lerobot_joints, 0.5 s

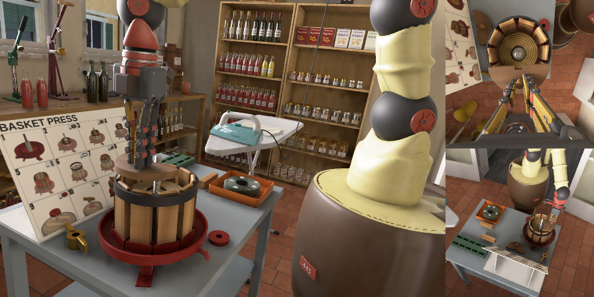R joints 12 18 15 97 0 51 -55, 593 -119 256, 0 0 -100, -69 73 0, 16. Torso joints 255. Base. Camera 644 467 460, -36 -89 -29, -93 34 11
{"j1.pos": 12.0, "j2.pos": 17.7, "j3.pos": 14.5, "j4.pos": 97.1, "j5.pos": -0.1, "j6.pos": 50.6, "j7.pos": -55.4, "grip.pos": 12, "t1.pos": 255.3, "forward.pos": 0.0, "left.pos": 0.0, "turn_left.pos": 0.0}

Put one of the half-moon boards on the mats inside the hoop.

{"j1.pos": 13.7, "j2.pos": 17.3, "j3.pos": 16.0, "j4.pos": 98.9, "j5.pos": 0.0, "j6.pos": 47.3, "j7.pos": -57.1, "grip.pos": 0, "t1.pos": 255.4, "forward.pos": 0.0, "left.pos": -0.1, "turn_left.pos": 0.0}
